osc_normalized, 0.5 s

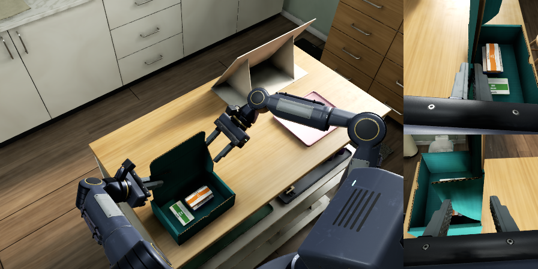R 502 -53 1030, -4 82 -57, 99 10 7, 52. L 492 145 1030, 11 -81 -57, -99 -9 -6, 6. Base. Camera -51 311 1928, 54 -32 -77, -52 -86 0

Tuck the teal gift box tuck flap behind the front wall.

[0.044, -0.247, 0.184, -0.163, -0.325, -0.061, 0.05, -0.076, -0.012, -0.014, 0.025, -0.217, -0.009, 1.00, 0.000, 0.000, 0.000]
